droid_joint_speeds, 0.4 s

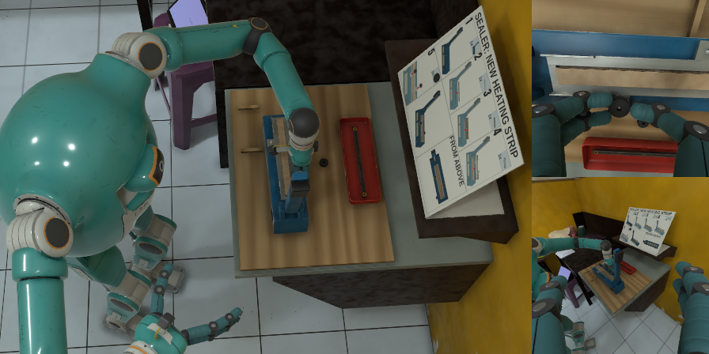R joints 51 72 21 97 131 -87 66, 412 -277 547, 24 93 -30, 97 -26 -4, 126, tips 0 -75 146, 12 74 147, -12 74 147. L joints 54 59 -40 108 -109 98 167, 444 254 96, 0 0 -100, -42 91 0, 19, tips 0 19 129, 12 -16 131, -12 -17 131. Torso joints 462. Base. Camera 634 -633 1816, -14 43 -89, 94 34 2

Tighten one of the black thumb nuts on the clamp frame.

[0.00, 0.00, 0.00, 0.00, 0.00, 0.00, 0.00, 0.00, 0.000, 0.000, 0.000, 0.000, 0.000, 0.000, 0.000, 0.000, 0.000, 0.12, 0.10, -0.20, -0.01, 0.09, -0.15, -1.95, 0.99, 0.000, -0.016, -0.006, 0.000, 0.014, -0.006, 0.000, 0.016, -0.004, 0.000, 0.000, 0.000, 0.000]
